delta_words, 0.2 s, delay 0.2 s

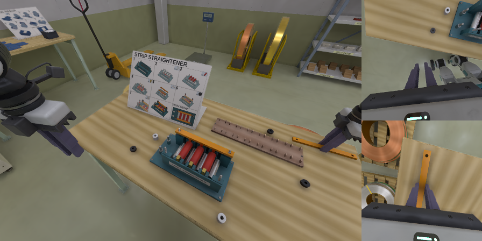R 615 503 335, 0 100 0, -41 0 -91, 20. L -302 338 211, 0 100 0, 99 0 -16, 18. Base. Camera 516, 0 72 70, 100 0 0

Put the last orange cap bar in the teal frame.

R left 4 up 18 near 2 tipaway 0 close 20 B500500500
